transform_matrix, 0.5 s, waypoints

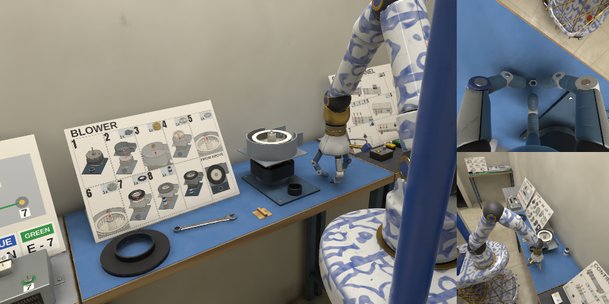R 447 -68 835, 0 0 -100, -20 98 0, 26, tips 0 -21 133, 18 11 133, -18 10 132. Base. Camera -359 518 1351, 88 -28 -39, -33 -94 -7
matrix: -0.980 -0.197 -0.004 0.447 -0.197 0.980 0.001 -0.068 0.004 0.001 -1.000 0.835; gripper: 0.026; thumb: 0.000 -0.021 0.133; index: 0.018 0.011 0.133; middle: -0.018 0.010 0.132
base: 0.000 0.000 0.000

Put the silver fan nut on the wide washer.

matrix: -0.980 -0.199 -0.002 0.447 -0.199 0.980 0.000 -0.068 0.002 0.000 -1.000 0.819; gripper: 0.027; middle: -0.018 0.010 0.133
